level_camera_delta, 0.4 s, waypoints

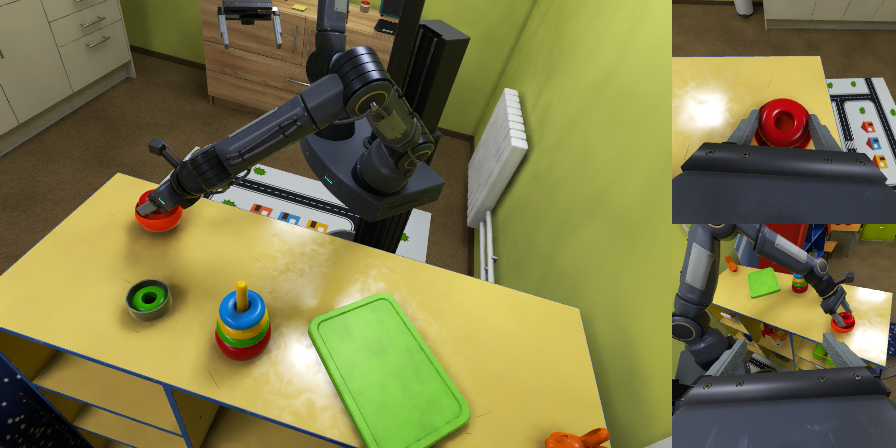R -141 374 943, 25 55 -80, -96 4 -27, 110. L -310 632 652, -66 70 27, 38 0 92, 70. Camera 705, 10 70 70, 99 -15 0

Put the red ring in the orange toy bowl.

R500500500500500500500 L500504500500500500516
